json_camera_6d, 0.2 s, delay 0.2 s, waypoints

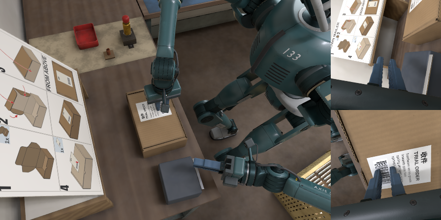R -13 -14 870, -4 48 87, -95 25 -18, 17. L 93 153 700, -97 -15 18, 10 44 89, 12. Base. Camera 1591, 4 -48 -88
{"right": {"position": [-0.013, -0.014, 0.870], "rotation": [0.307, 0.839, -0.450, -0.951, 0.250, -0.182], "gripper": 0.017}, "left": {"position": [0.093, 0.153, 0.700], "rotation": [0.216, -0.884, 0.414, 0.097, 0.442, 0.892], "gripper": 0.012}, "base": [0.000, 0.000, 0.000]}

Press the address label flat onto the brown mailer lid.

{"right": {"position": [-0.014, -0.015, 0.867], "rotation": [0.307, 0.838, -0.451, -0.951, 0.252, -0.179], "gripper": 0.018}, "left": {"position": [0.092, 0.153, 0.701], "rotation": [0.215, -0.887, 0.409, 0.088, 0.435, 0.896], "gripper": 0.012}, "base": [0.000, 0.000, 0.001]}
